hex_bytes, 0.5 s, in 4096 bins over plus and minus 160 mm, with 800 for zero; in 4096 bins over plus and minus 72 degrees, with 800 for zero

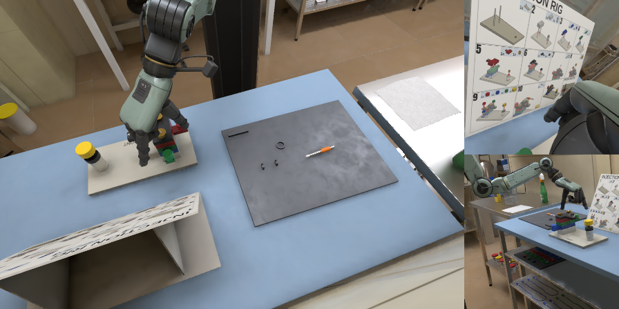R -182 463 327, 0 100 0, -63 0 -78, 80, tips 20 -13 147, 20 120 150, 7 53 90, -13 49 80. Base. Camera 600, -4 85 53, 100 4 0

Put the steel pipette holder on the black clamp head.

A325D478D7FE80170A7B280089F80580271D80F800800800800800800800800800
